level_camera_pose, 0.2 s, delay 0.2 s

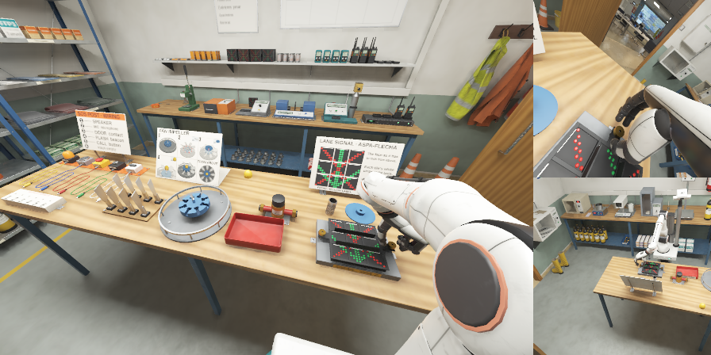R 464 581 384, 4 100 -3, 98 -5 -18, 40, tips 22 36 176, 34 97 178, 9 97 178, -14 57 94, -30 56 85. Base. Camera 656, 0 59 81, 100 0 0
R616645346504600497598495482040t500500500i500500500m500500500r500500500l500500500 B500500500

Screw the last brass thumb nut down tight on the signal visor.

R616646346505600501593495536016t500511501i500486500m500486500
